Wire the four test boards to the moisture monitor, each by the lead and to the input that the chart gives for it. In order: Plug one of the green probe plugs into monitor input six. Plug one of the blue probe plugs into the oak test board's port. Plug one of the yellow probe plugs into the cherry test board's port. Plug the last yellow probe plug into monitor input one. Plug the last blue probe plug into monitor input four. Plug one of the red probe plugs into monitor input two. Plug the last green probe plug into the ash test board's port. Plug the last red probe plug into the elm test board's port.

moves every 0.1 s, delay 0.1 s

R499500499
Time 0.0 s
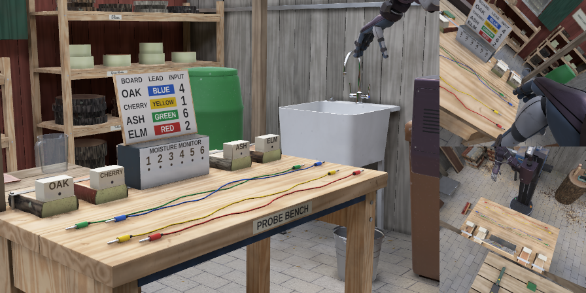C511 R608522689500600500436500577081t513490603i518589604m503590605r489590602l476588586e689491661

Rm500499500
Ri498500500m500484499r500491501l500498501
Ri496500500m500463488r500464495l502480506
Ri496500500m501453468r502447473l505455497
Ri497500500m502465463r502457456l506449473
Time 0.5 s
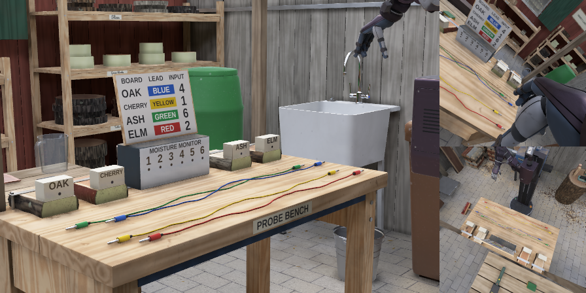C511 R608522689500600500436500577073t513490603i515589604m503561599r489565601l478575591e689491662

Rm501485473l503468461
Rl502490471
Rm500499495l500500486
Rm500500496r500501496l501501495
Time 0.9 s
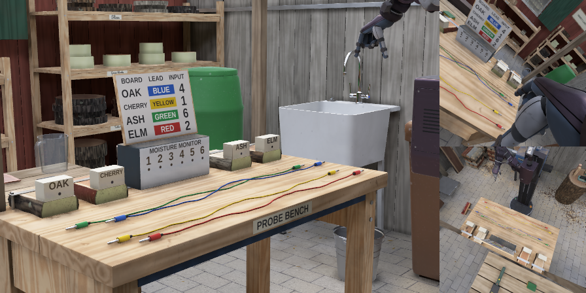C511 R608522689500600500436500577061t513489603i513589604m505537565r491533559l482532553e689491662

B502503504
B506511515
Rr500500499 B512523531
B517534546
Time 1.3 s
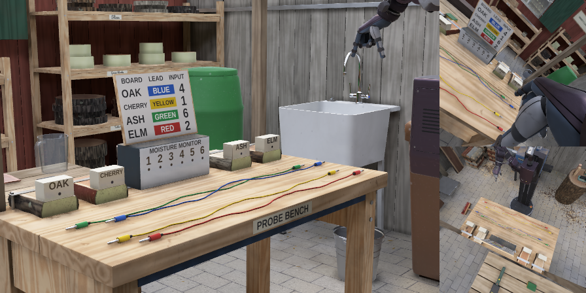C511 R604522688499600500434500575061t513489603i513589604m505537562r491534556l482533550e686491662

B522543558
B525549566
B526554571
B526556575
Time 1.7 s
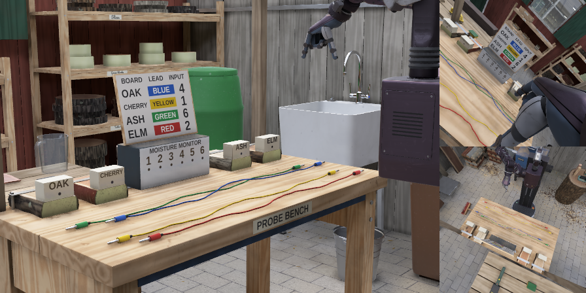C511 R563522674500600500422500562061t513489603i513589604m505537562r491534556l482533550e654491663

B525554572
B524549566
B521543557
B517534547
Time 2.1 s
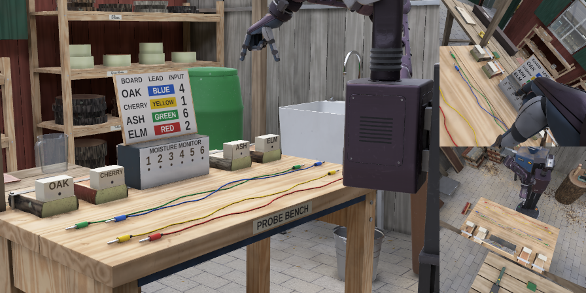C511 R522522649500600500411500545061t513489603i513589604m505537562r491534556l482533550e612491657

B512524533
B507512518
B507505509
B518504515
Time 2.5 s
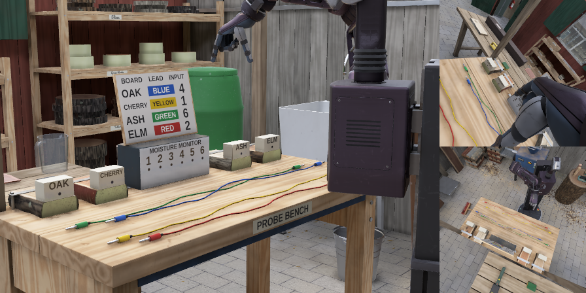C511 R507522636500600500407500538061t513489603i513589604m505537562r491534556l482533550e592492651

B533508529
B545513540
B549515544
B546513540
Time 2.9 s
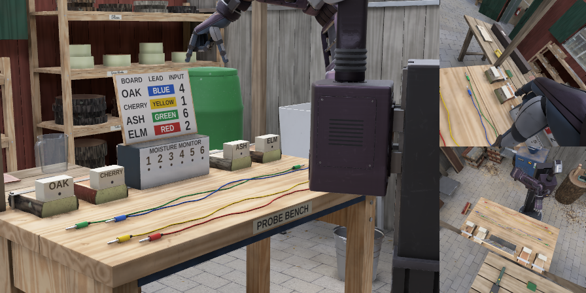C511 R486523632500600500404500529061t513489603i513589604m505537562r491534556l482533550e573491653

B534509530
B516505515
hold
hold
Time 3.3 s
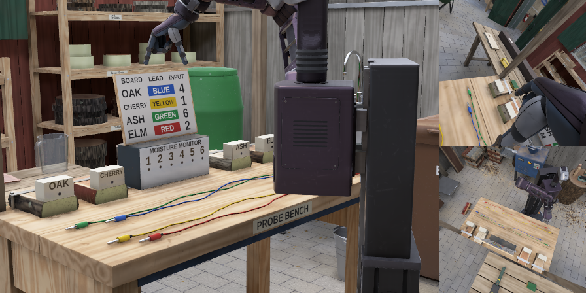C511 R468523625500600500402500522061t513489603i513589604m505537562r491534556l482533550e550492653

hold
hold
hold
hold
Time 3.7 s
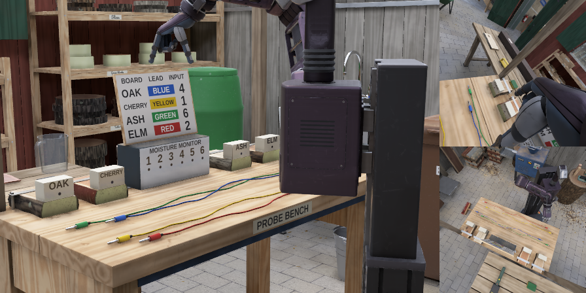C511 R469522625500600500403500522061t513489603i513589604m505537562r491534556l482533550e550491653

hold
hold
hold
hold
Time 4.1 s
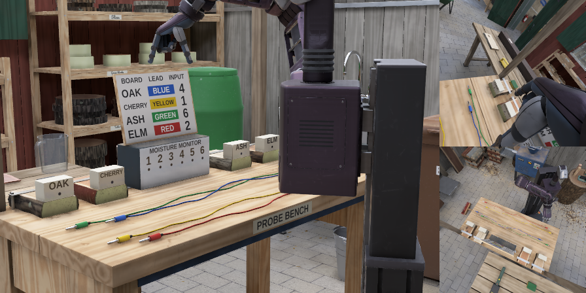C511 R469522625500600500403500522061t513489603i513589604m505537562r491534556l482533550e550491653

R499499499
R500495499e500496501
R500488498e500489501
R500481498e501481501
R500475498e501477500
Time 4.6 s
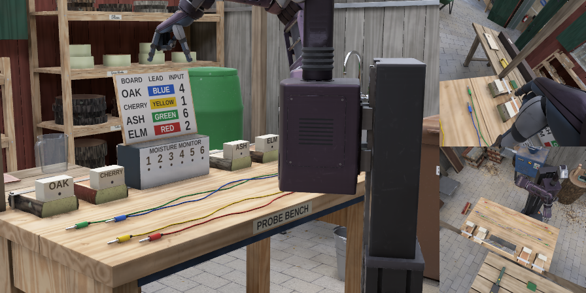C511 R469520625500600500403500522061t513489603i513589604m505537562r491534556l482533550e550490653

R500470499e501475499
R500472499e500476499
R500475499e500477500
R500477499e500477501
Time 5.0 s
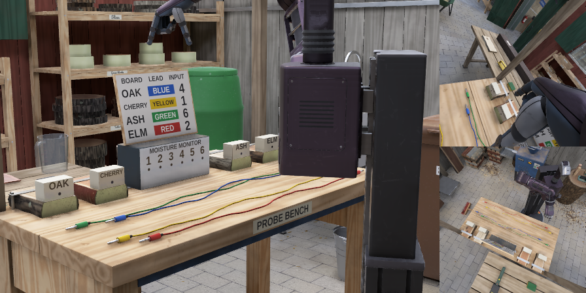C511 R469510625500600500403500522061t513489603i513589604m505537562r491534556l482533550e550480652

R500477499e500477501
R500476499e500477501
R500477498e500477501
R500476498e500477500
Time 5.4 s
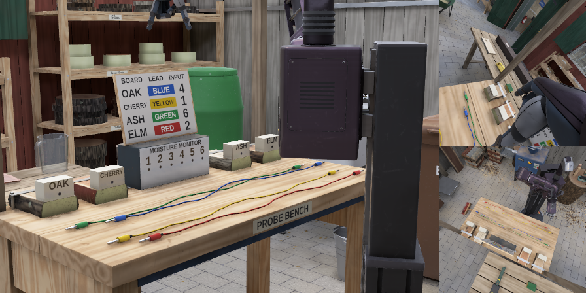C511 R469501626500600500403500522061t513489603i513589604m505537562r491534556l482533550e550471652

R500477498e501477500
R500478499e501478501
R500478499e500478501
R500478499e500478501
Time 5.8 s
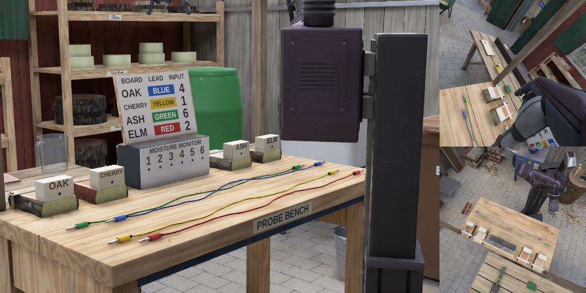C511 R469491625500600500403500522061t513489603i513589604m505537562r491534556l482533550e550460652

R500481498e500479502
R500488498e500484502
hold
hold
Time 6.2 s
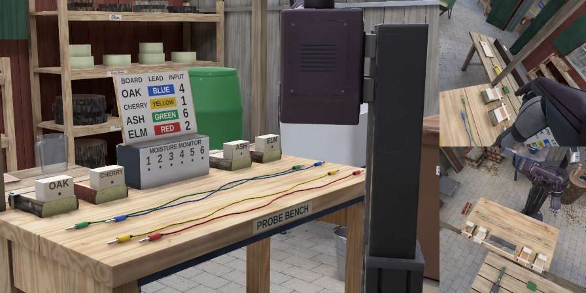C511 R469485625500600500403500522061t513489603i513589604m505537562r491534556l482533550e550454652

hold
hold
hold
R500499499
R500500502499501500500
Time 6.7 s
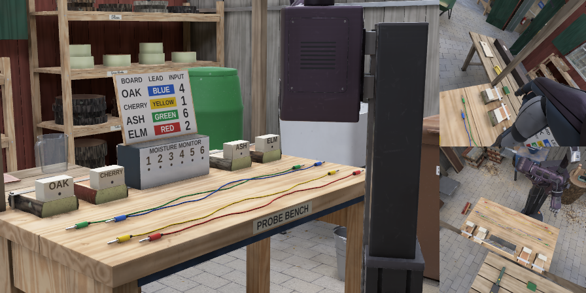C511 R469485625500600500403500522061t513489603i513589604m505537562r491534556l482533550e550454653

R500501508498503501500
R500502516497505502500
R500504525495507503500
R501508533493509504500
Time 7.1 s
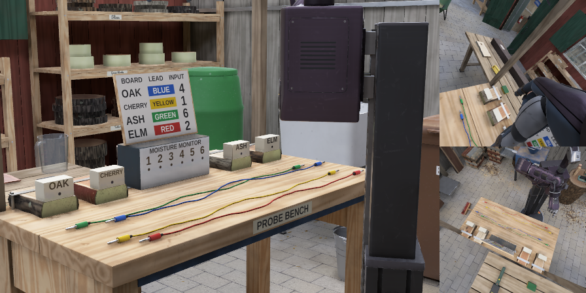C511 R469486630498600497404499527061t513489603i513589604m505537562r491534556l482533550e551456654

R502513540491511505500e512530526
R503518546489513505500e513537529
R504525549487515504500e514544530
R504533551486516504500
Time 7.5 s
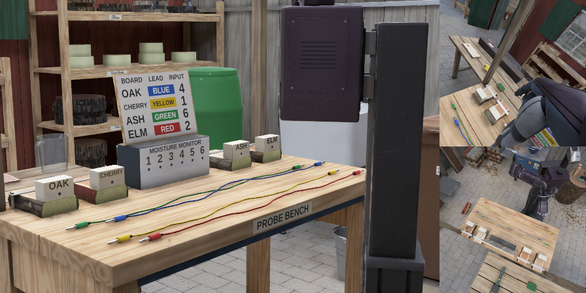C511 R470491645491598485409498541061t513489603i513589604m505537562r491534556l482533550e556466663

R504542549485517504500
R503551546484517503500
R503561540482516502500
R501569531481515501500
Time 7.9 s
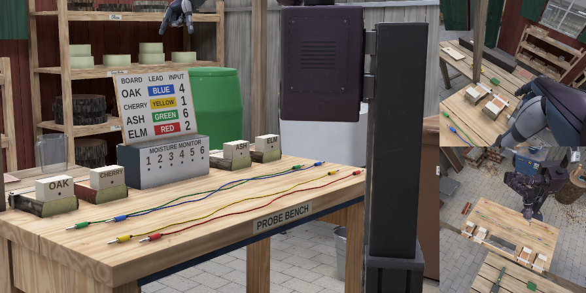C511 R471508664480592467420504560061t513489603i513589604m505537562r491534556l482533550e561486673

R498575520481515501500
R494580508481514500500e499581501
R490582496481512499500e495581494
R484582491487509500500e489580486
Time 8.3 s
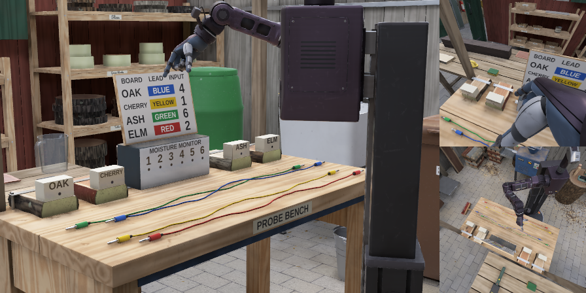C511 R470536671471581449432521571061t513489603i513589604m505537562r491534556l482533550e563516677

R478583487495506502500e486578479
R473580481501504503500e482573472
R471574470504502503500e480567467
R470564460505501504500e477560462
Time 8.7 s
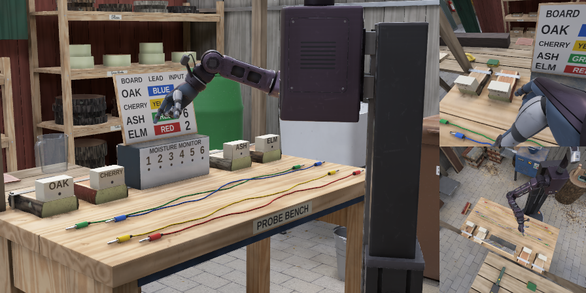C511 R460571664465576446437524574061t513489603i513589604m505537562r491534556l482533550e555551667

R469554451505499505500e477554459
R470543446505497505500e476545458
R471533444505496505500e477538459
R473524445505496506500e478531460
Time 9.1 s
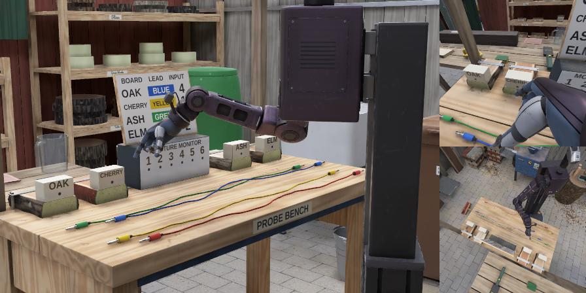C511 R449588647463577449434517573061t513489603i513589604m505537562r491534556l482533550e548566655

R475516447504497506500e481525463
R479509451503497506500e483519467
R483504458503497505500e486514472
R487501467503497504500e489510478
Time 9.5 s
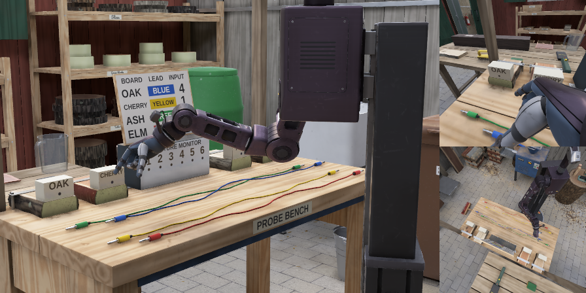C511 R439594628459577451430508571061t513489603i513589604m505537562r491534556l482533550e540577641

R491500476502498503500
R495500486501499502500
hold
hold
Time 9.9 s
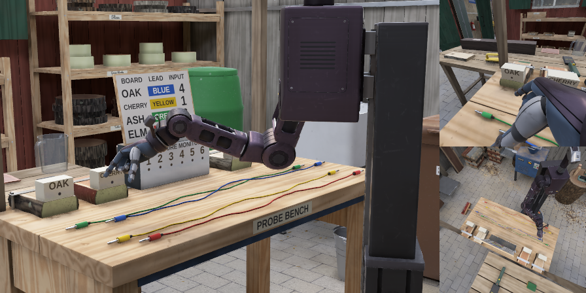C511 R436594620457577452428503569061t513489603i513589604m505537562r491534556l482533550e536580634

hold
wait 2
R501499498
hold
hold
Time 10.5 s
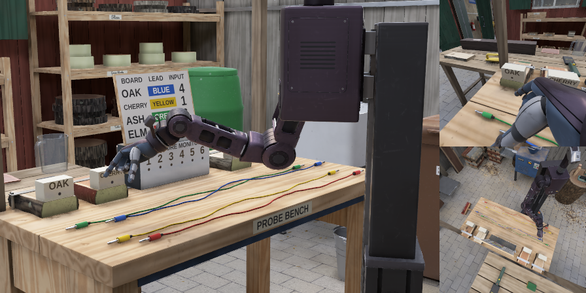C511 R436594620457577452428503569061t513489603i513589604m505537562r491534556l482533550e536580634

hold
R489503496t500506501i500494501
R478507494t500512501i500489501
R472518492t500514501i500485501
R474528493t500512500i500487500
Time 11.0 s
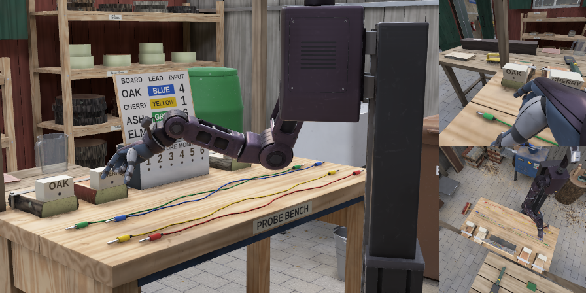C511 R433595619457577452428504569052t513495604i513582605m505537562r491534556l482533550e533580632

R479535494t500512500i500487500
R484535496t500504500i500497500
R489530497t501516499i501486499m500500499r500500498l500500499
R492523498t500503500i500496500m501500500r500500499l500499500
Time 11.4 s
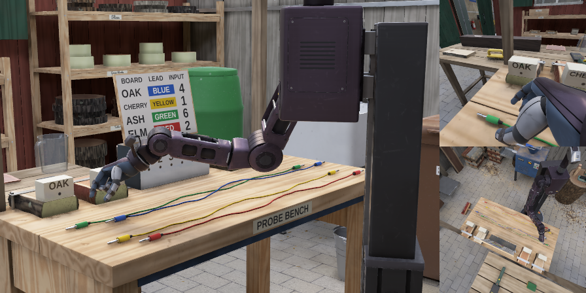C511 R424607617458577452428504569030t513509605i513567605m505537562r491534556l482533550e527580627

R496512498t500502500
Rt501511498i501488498l500500499
Rt500501500i500501500m500500501l500501500
Ri499503500
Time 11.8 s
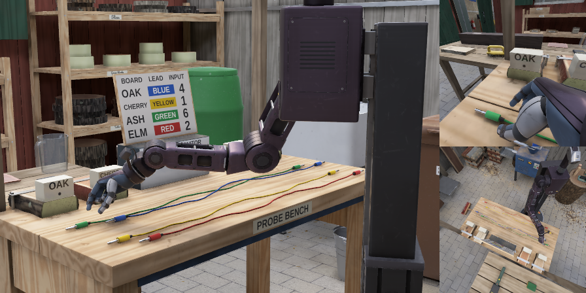C511 R421613616458577452428504569019t513517604i513560605m506537562r491534555l482532550e525580625

Rl500500501
R498501497
R495504495
R492507492
